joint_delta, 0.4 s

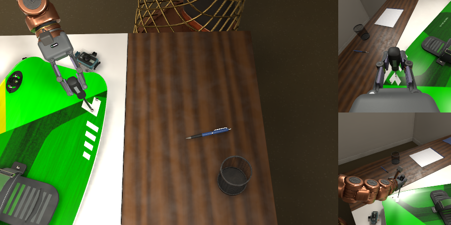R joints -25 18 15 13 47 21 91, 755 308 231, 26 83 -49, 93 -35 -9, 26. Torso joints 521. Camera 954 839 1082, -32 -33 -89, -69 72 -1

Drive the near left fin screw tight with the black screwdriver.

R496500504501498499496475
